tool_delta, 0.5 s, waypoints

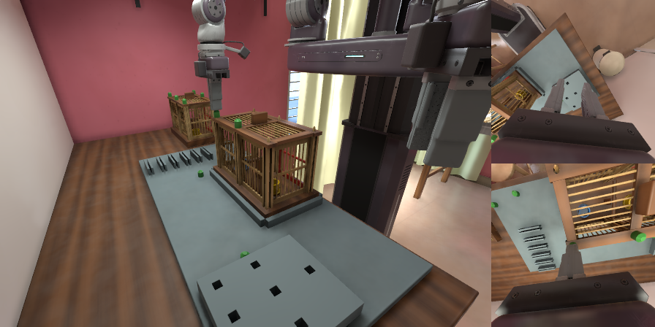R -86 120 638, -1 100 0, 51 0 -86, 0. L 198 92 225, 0 100 0, -25 0 -97, 34. Base. Camera 1137, -1 43 90, 100 3 0

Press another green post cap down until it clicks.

R501500511500500500500 L499500500 B501499500
